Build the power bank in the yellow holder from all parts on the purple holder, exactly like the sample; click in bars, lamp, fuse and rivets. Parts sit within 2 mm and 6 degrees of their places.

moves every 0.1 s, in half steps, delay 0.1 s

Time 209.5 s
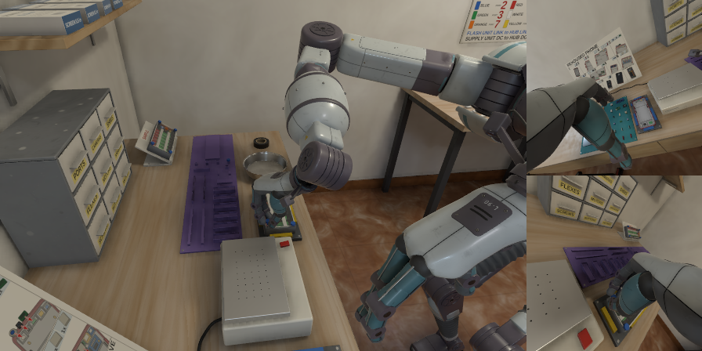C534 R502641404495600506432492573003t521545653i534568654m509568655e537557490 L546589311500600500595500531119t522514652i530370654m506370654e642579238

hold
hold
R500506503
R500510503499500498500
R500510503
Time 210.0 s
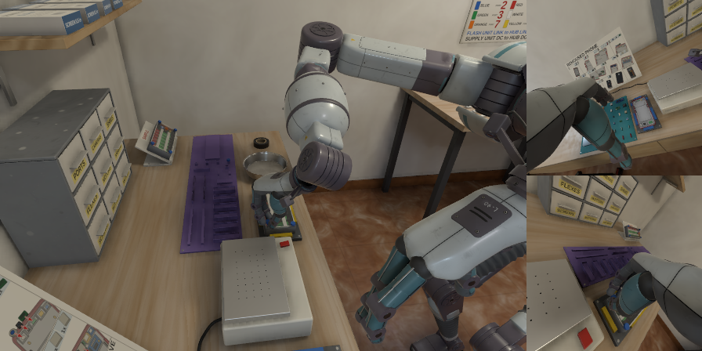C534 R502641404495600506432493573003t521545653i534568654m509568655e537557490 L546590311500600500595500532119t522514652i530370654m506370654e642579238

R498506501
R500506500
R501506502
R501506502
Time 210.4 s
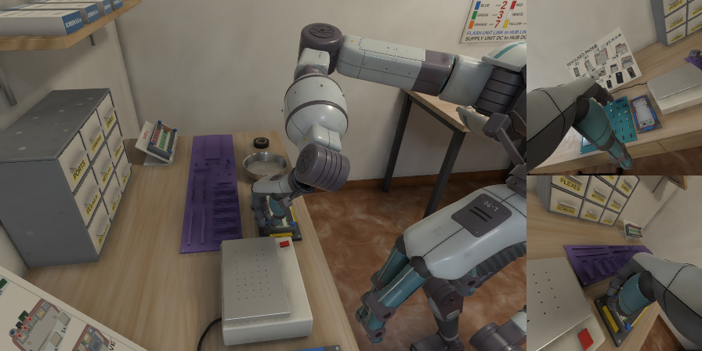C534 R502643404496600505432494573003t521545653i534568654m509568655e537558490 L546590311500600500595500532119t522514652i530370654m506370654e642579238

R500506500
hold
hold
hold
